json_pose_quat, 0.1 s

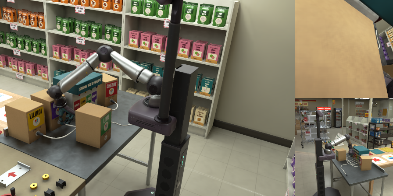R 557 209 46, 12 23 -97, -25 -93 -26, 12, tips 15 34 124, 24 60 125, 6 61 124, -10 43 56, -22 41 51. Base. Camera -471 1263 885, 38 -83 -41, -89 -45 9
{"arm": {"position": [0.557, 0.209, 0.046], "rotation": [0.125, -0.983, 0.131, -0.043], "gripper": 0.012, "thumb": [0.015, 0.034, 0.124], "index": [0.024, 0.060, 0.125], "middle": [0.006, 0.061, 0.124], "ring": [-0.010, 0.043, 0.056], "little": [-0.022, 0.041, 0.051]}, "base": [0.000, 0.000, 0.000]}

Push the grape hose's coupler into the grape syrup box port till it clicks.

{"arm": {"position": [0.559, 0.209, 0.046], "rotation": [0.125, -0.982, 0.132, -0.045], "gripper": 0.000, "thumb": [0.020, 0.056, 0.115], "index": [0.022, 0.049, 0.121], "middle": [0.005, 0.051, 0.120], "ring": [-0.011, 0.042, 0.056], "little": [-0.021, 0.041, 0.051]}}
